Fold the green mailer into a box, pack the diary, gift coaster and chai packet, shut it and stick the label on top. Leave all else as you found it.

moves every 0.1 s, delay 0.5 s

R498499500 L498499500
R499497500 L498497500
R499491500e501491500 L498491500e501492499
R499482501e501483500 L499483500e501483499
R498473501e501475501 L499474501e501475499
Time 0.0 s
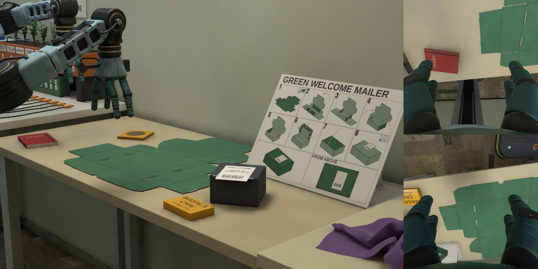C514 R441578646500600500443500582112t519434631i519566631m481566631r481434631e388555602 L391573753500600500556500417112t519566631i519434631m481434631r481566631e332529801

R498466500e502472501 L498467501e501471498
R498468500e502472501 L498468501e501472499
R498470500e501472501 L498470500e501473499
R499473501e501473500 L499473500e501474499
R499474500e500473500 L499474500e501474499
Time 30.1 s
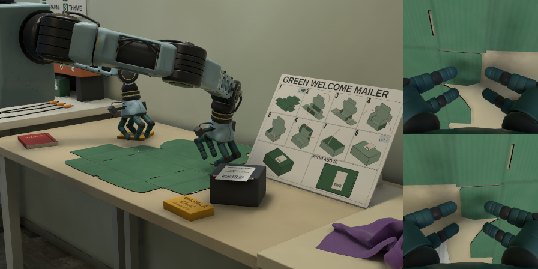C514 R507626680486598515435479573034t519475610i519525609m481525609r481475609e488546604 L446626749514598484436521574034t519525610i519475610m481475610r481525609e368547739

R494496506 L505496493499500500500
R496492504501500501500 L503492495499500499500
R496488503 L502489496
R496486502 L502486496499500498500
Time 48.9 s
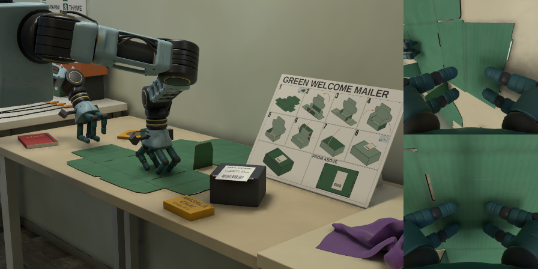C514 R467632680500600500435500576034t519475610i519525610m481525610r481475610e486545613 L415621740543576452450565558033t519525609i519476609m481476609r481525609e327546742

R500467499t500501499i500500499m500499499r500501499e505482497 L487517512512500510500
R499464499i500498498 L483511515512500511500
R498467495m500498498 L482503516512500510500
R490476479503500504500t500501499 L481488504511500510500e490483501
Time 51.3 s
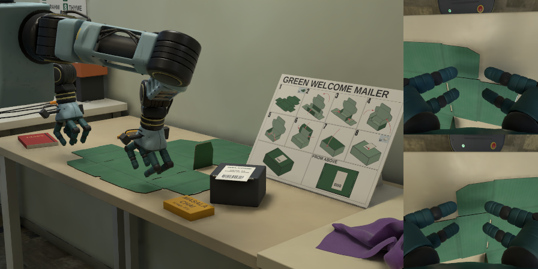C514 R463619639486598516436479574034t519475610i519525610m481525609r481475610e485536561 L402619710514598485436521574033t519525609i519476609m481476609r481525609e326542743

R484492538 L513488526491500493500
R484492555498499498500 L519486542489500490500
R491496561496499496500 L519489550491500491500
R504502561494499494500 L515498554497499496500e507495503
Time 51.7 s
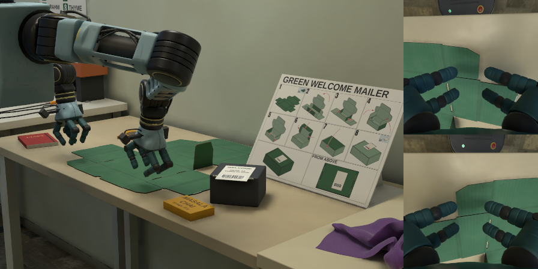C514 R462619639487598516436479574034t519475610i519525610m481525609r481475610e485536561 L402619710514598485436521574033t519525609i519476609m481476609r481525609e325542743

R515507558492500492500 L510506554503499502500e515498505
R523511556491500491500 L506512553508500506500
R525512552491500491500 L503515549510500508500
R518509537 L501511534508500506500
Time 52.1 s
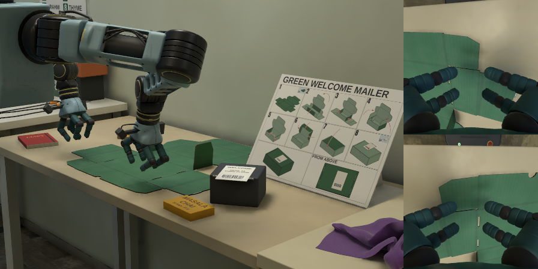C514 R459618649487598515436480574034t519475610i519525610m481525609r481475610e489536573 L406616716520595477437530572033t519525609i519476609m481476609r481525609e323540742

L500506517
L499501504503500502500
R501499498501500499500
L500499498
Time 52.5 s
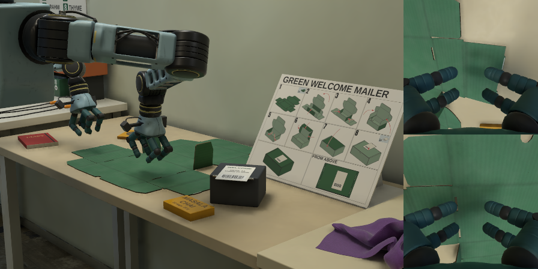C514 R463620670495600505434493575034t519475610i519525610m481525609r481475610e490538599 L410617735521595476437531571033t519525609i519476609m481476609r481525609e326540744

R501502499 L500501499
R501512499 L501506499
R501523498500501499500 L501512499
R501527498e496510505 L501516499
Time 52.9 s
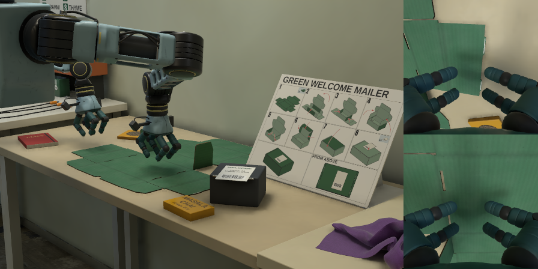C514 R467622679499600499434500575034t519475610i519525610m481525609r481475610e488540610 L410620745515597483436523573033t519525609i519476609m481476609r481525609e330540744

R501524498 L501517499
R500519499501500500500 L500516499
R500515499 L500515499
R500510499 L499512499
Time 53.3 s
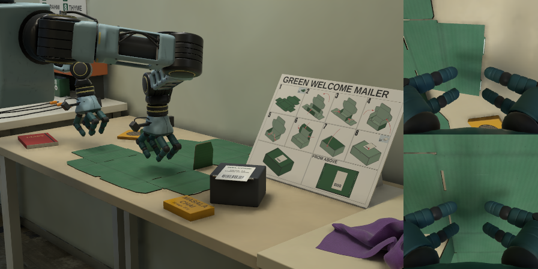C514 R468624679500600500434500575034t519475610i519525610m481525609r481475610e487542610 L411621744515598483436522573033t519525609i519476609m481476609r481525609e331541744

L500511499
L501510499
L502508499
Rm500501501r500499501 L504505496
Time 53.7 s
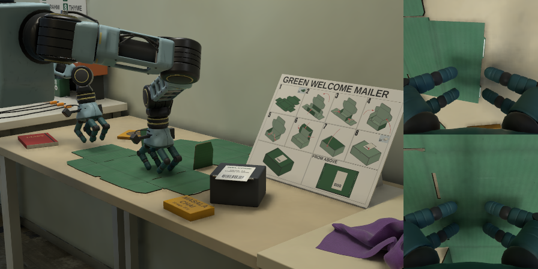C514 R468632679500600500435500576034t519475609i519525609m481525609r481475609e486544612 L411627744515598483436522573033t519525609i519476609m481476609r481525609e333543744

Rt500499502i500501502 L506503493r500501501
Rm500501502r500499502 L509502490t500501501
L509502489t500501502
L507502492
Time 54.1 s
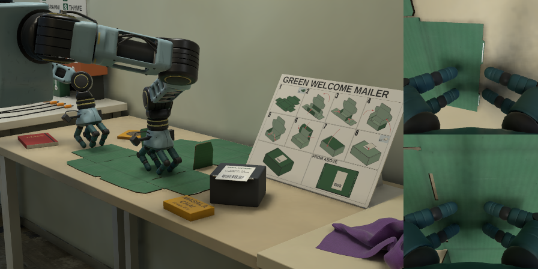C514 R468632679501600500435500576032t519476608i519524608m481524609r481476609e486544612 L411631744515598483436522573033t519525609i519476609m481476609r481525609e334545744

Rt500498503i500502503 L506502493t500501502
Rm500502502r500499502 L506497493498500498500r500501501
L506490493497500497500
Ri500503503 L505485493495500496500
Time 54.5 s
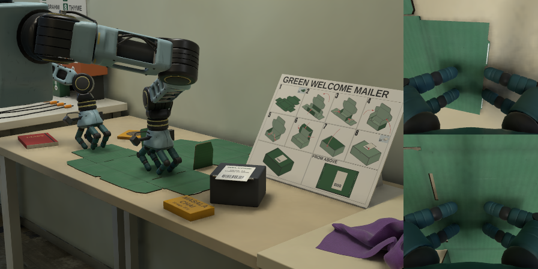C514 R468632679500600500435500576032t519476609i519524608m481524609r481476609e486545612 L412631743515598484436522573032t519524608i519476609m481476609r481524608e336545744

Rm500503502 L505483495495500496500r500498499
Ri500504503 L501491498497500497500t500497498r500497498
L498503502500500499500t500496497r500496497
Rm500503503r500499502 L497513504502500502500
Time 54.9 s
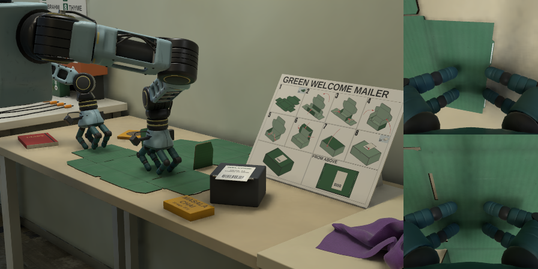C514 R468632679501600500435501576032t519475609i519524609m481524609r481475609e486544612 L413631742515598484436522573034t519526610i519476609m481476609r481526610e336545744

Rm500503503 L497518503503500503500t500496497r500497497
Ri500504503 L500513500r500499499
L502507498502500501500t500500499
Rr500498502 L504502496t500502501r500501501
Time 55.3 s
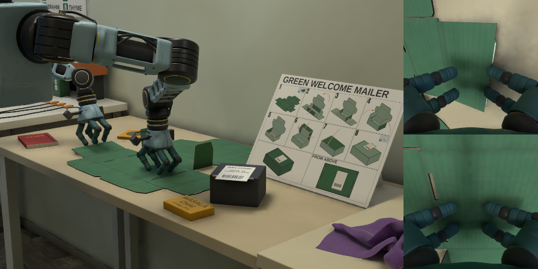C514 R468632679501600500435501576032t519475609i519524609m481524609r481475609e486544612 L413626741518596479437528572036t519528612i519476609m481476609r481528612e334544744

Rt500497503m500503503 L505501495499500500500t500502502
Ri500505504 L505497495495500496500
Rm500504503r500498502 L505492494490500491500t500502502r500501501
L505489494486500488500r500501501
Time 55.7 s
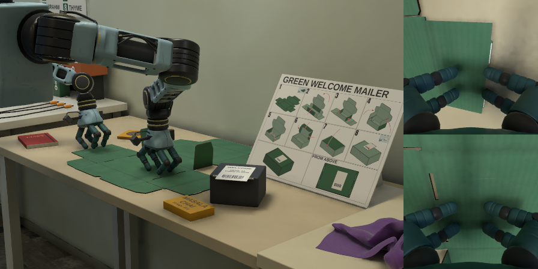C514 R468632679500600500435500576032t519476609i519524609m481525609r481476609e486544612 L412631743516597482436524573031t519523608i519476609m481476609r481524608e335546744

L505486494485500487500
L506485494485500486500
Ri500506503m500505502 L507485492485500486500t500498498r500498498
L508485491485500486500t500497498r500497498e493502498
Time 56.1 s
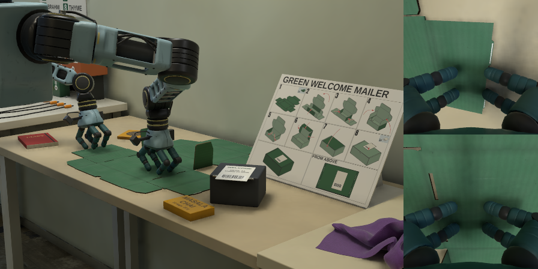C514 R468632679501600500435500576032t519475609i519524609m481524610r481475610e486544612 L413630742518596480436527572034t519525609i519476609m481476609r481525609e334546744

Ri500506503m500505502 L510485489485500487500r500497497e495502498
Ri500506503 L512483488486500487500t500497498
Rr500500501 L513483486487500489500
L510482489490500491500t500500499r500499500
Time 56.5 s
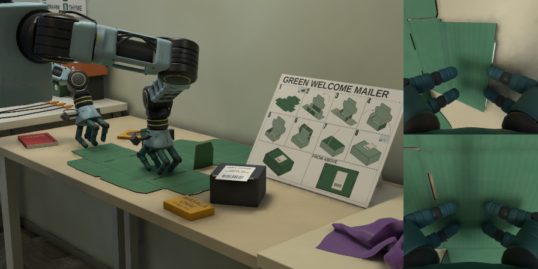C514 R468632679501600500435501576033t519475610i519524609m481524610r481475610e486544612 L413627741530589466441545567036t519527612i519476609m481476609r481527612e330546743

R499508499t500499502 L508484491493500494500t500501500r500500501
R499498499 L503496497500500500500
R499487499m500503501 L497509505506500505500
R499476499t500500501r500501500 L490518510511500509500
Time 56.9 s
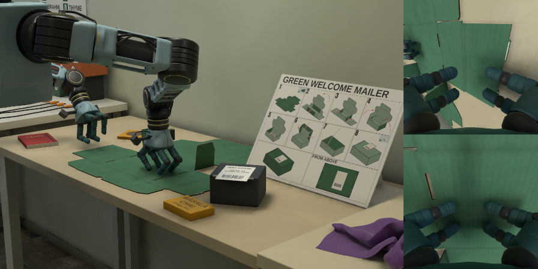C514 R468632679500600500435500576035t519474610i519525610m481526610r481474610e486544612 L417620738544575451450566557033t519524609i519476609m481476609r481525609e327547742

R499467498t500501499i500500499m500499499r500501499 L487517513512500510500
R499465498t500501498i500498498 L483512515512500510500
R498467495t500501498i500497497m500498499 L482504516512500510500
R490477480503500503500m500499499r500500499e508487476 L481487504511500510500
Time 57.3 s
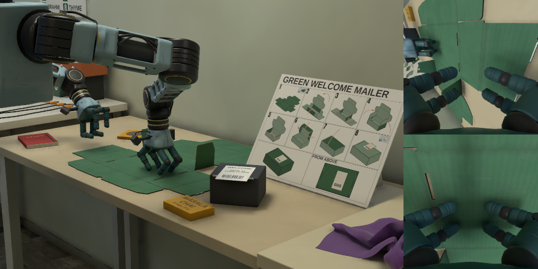C514 R468631679501600500434500576036t519474610i519526610m481526610r481474610e486544612 L419616735548569446454572552033t519525609i519476609m481476609r481524609e327547742

R481487461507500506500e510492456 L481474486511500510500
R473495445510500509500e509496438 L485473464511500510500
R473498438510500510500 L489482448511500509500
R483501437508500509500 L492494440511500510500
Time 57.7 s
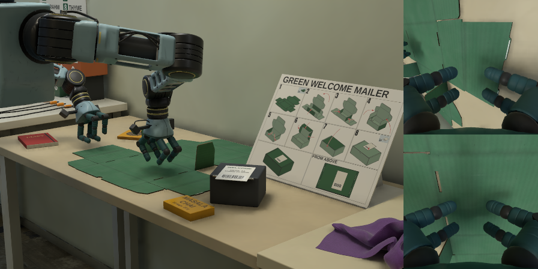C514 R468622679501600501435500576037t519474611i519527611m481526611r481475610e488540610 L415622740540580455447560560033t519525609i519476609m481476609r481525610e327546742

R496506438506500507500 L492503439510500510500
R511510440 L491510440510501510500e518506505
R519511444 L490513444510501509500
R516508460 L492510460508500506500
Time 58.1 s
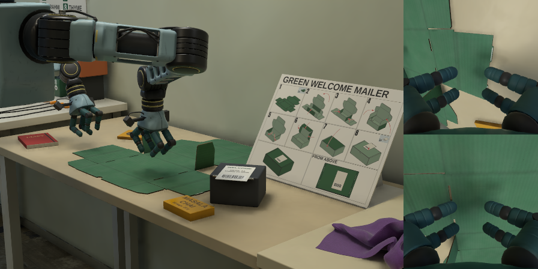C514 R462616667495599509435490575034t519475610i519525610m481525610r481475609e491536591 L408616736529590468440543568033t519525609i519476609m481476609r481525610e320540742

hold
R502502494
hold
hold
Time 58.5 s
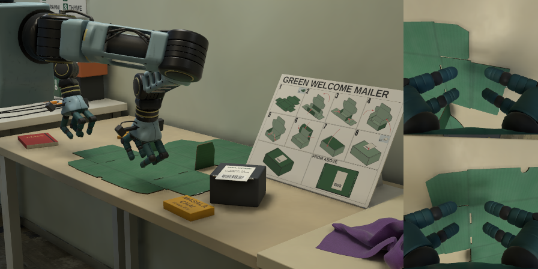C514 R460617648488598516436480574034t519475610i519525609m481525610r481475609e488536571 L405617718519596479437529572033t519525609i519476609m481476609r481525610e322541742

hold
hold
R502509497500499500500 L501510496499500501500
R505519496 L503520495
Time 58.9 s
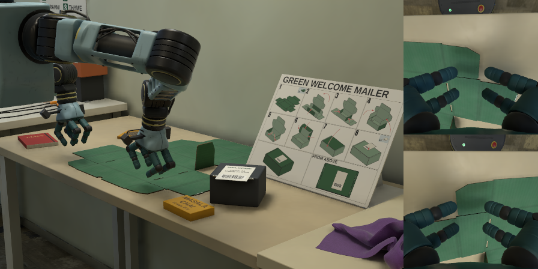C514 R464619638487598516436479574034t519475610i519525609m481525610r481475609e484535561 L403619709514598486435520574033t519525609i519476609m481476609r481525610e327543743

R505527496500499501500 L503528495
R503528498 L502528497499501500500
R500524499 L499524498
R498519499 L499519499
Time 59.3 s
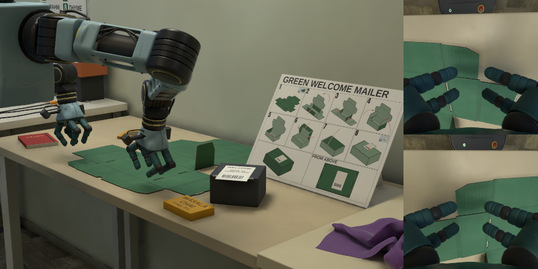C514 R464619638487598516436480574034t519475610i519525609m481525610r481475609e484535561 L403619709514598485435520574033t519525609i519476609m481476609r481525610e327543743

R496511502 L501512497
R495505505 L504505495
R493503507 L506503492r500502501
R492502509 L506503493t500501501
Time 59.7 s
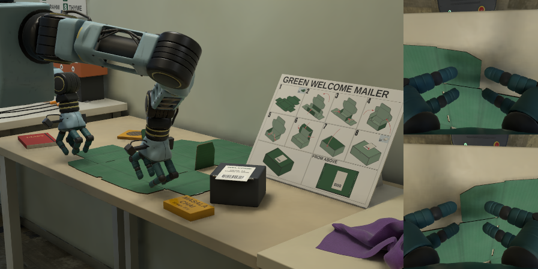C514 R466627638486598516435479573034t519475610i519525609m481525610r481475609e485538562 L404627707513598484435520574033t519525609i519476609m481476609r481525610e331546743

R489502512t500499502r500499502 L499503500t500501502
R484502516e506504520 L492502508r500502502
R480503521t500499502r500499502 L486503514t500501502
R478503523 L484503517r500502502
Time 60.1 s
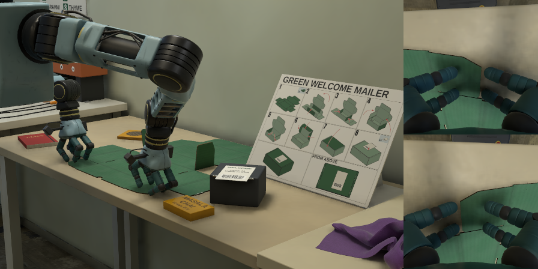C514 R465631638486598516435479573033t519476608i519525609m481525610r481476608e486540565 L404631707513598484436521574033t519524608i519476609m481476609r481523608e332548743

R478504523 L483504518r500502502
R478504523 L483504518
R478504523 L483504517
R479504523 L483504517
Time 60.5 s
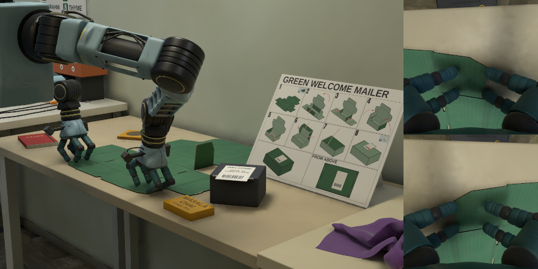C514 R463631641487598515435480574034t519475609i519525609m481525610r481475609e487540568 L405631707513598485436520574033t519525609i519476609m481476609r481524608e332549743

R479504523 L483504517
R479504522 L484503517r500502502
R484499516 L489499511
R489495510t500501500 L495495504
